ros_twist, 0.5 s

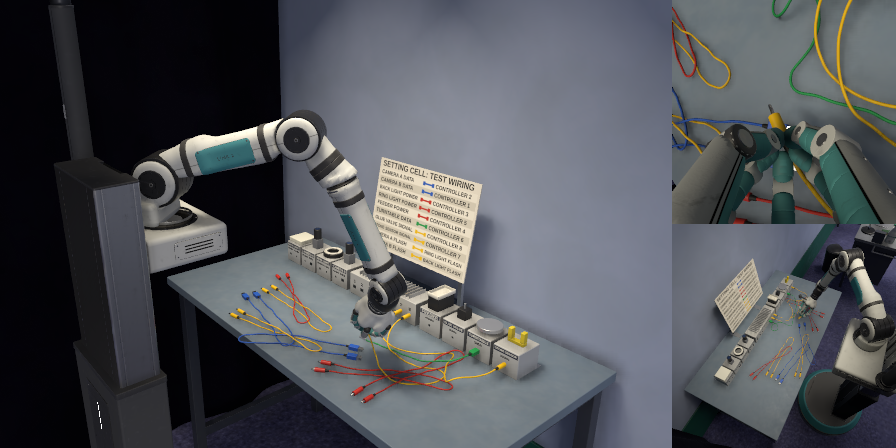R 481 -262 908, 26 57 -78, -32 -71 -63, 7, tips 0 -11 147, 12 -4 148, 8 9 147, -7 9 147, -11 -4 147. Base. Camera -523 -1367 1748, 59 73 -34, 78 -63 0

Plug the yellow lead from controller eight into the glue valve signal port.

twist: {linear: {x: 0.078, y: -0.075, z: 0.011}, angular: {x: 0.10, y: -0.06, z: -0.77}}
gripper: {position: 0.000}
thumb: {thumb_x: 0.000, thumb_y: 0.000, thumb_z: 0.000}
index: {index_x: 0.000, index_y: 0.000, index_z: 0.000}
middle: {middle_x: -0.004, middle_y: -0.002, middle_z: -0.001}
ring: {ring_x: 0.003, ring_y: -0.001, ring_z: -0.002}
little: {little_x: 0.000, little_y: 0.000, little_z: 0.000}
cmd_vel: {linear: {x: 0.000, y: 0.000}, angular: {z: 0.000}}
